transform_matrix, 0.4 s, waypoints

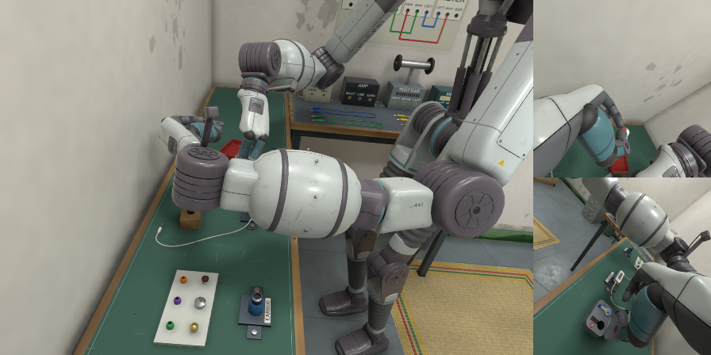R 520 3 70, 21 -2 -98, 18 98 2, 11, tips 24 35 133, 26 79 135, 9 54 92. L 611 -6 174, -57 -81 -15, -82 56 7, 0, tips 25 -44 133, 28 -68 136, 8 -56 80. Camera 668 675 489, -25 -80 -55, -97 24 9
right matrix: -0.960 0.183 0.211 0.520 0.183 0.983 -0.018 0.003 -0.211 0.022 -0.977 0.070; gripper: 0.011; thumb: 0.024 0.035 0.133; index: 0.026 0.079 0.135; middle: 0.009 0.054 0.092
left matrix: -0.025 -0.822 -0.568 0.611 -0.165 0.564 -0.809 -0.006 0.986 0.074 -0.150 0.174; gripper: 0.000; thumb: 0.025 -0.044 0.133; index: 0.028 -0.068 0.136; middle: 0.008 -0.056 0.080

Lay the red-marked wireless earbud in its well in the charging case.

right matrix: -0.929 0.216 0.301 0.541 0.295 0.923 0.247 -0.020 -0.224 0.318 -0.921 0.160; gripper: 0.014; thumb: 0.024 0.033 0.133; index: 0.026 0.082 0.135; middle: 0.009 0.054 0.093
left matrix: 0.291 -0.846 -0.446 0.612 0.060 0.482 -0.874 0.000 0.955 0.228 0.191 0.193; thumb: 0.026 -0.047 0.132; index: 0.028 -0.064 0.134; middle: 0.008 -0.055 0.079
